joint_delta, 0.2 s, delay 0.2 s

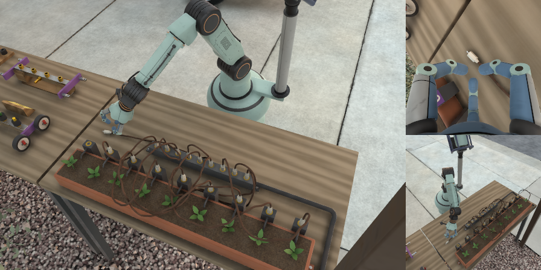R joints 26 14 102 -37 36 -104, 455 -337 907, 15 -55 -82, -24 79 -57, 22, tips 0 -19 132, 16 9 133, -17 9 133. Torso joints 123. Base. Camera 1096 414 1908, -57 -30 -77, -43 90 -3

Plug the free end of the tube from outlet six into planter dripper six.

R499500507486490511500t500501500i501500500m500500500 B500500500
